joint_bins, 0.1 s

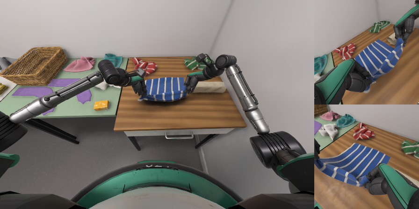R joints 31 30 -18 96 57 -88 23, 489 -155 916, -40 38 -84, 92 24 -33, 0, tips 13 48 122, 22 51 126, 1 51 128, -13 47 122, -27 49 109. L joints 50 48 -59 117 50 -66 53, 456 69 933, -15 -26 -95, -97 23 9, 0, tips 18 -41 124, 22 -54 127, 3 -50 126, -13 -47 121, -28 -49 110. Torso joints 303. Base. Head 0 52. Camera 104 0 1347, 57 0 -82, 0 -100 0

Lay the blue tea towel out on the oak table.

124 129 126 131 126 128 129 1 128 128 128 128 128 128 128 128 128 128 128 128 128 128 128 124 129 125 131 124 128 129 0 128 128 128 128 128 128 128 128 128 128 128 128 128 128 128 128 128 128 128 128 128
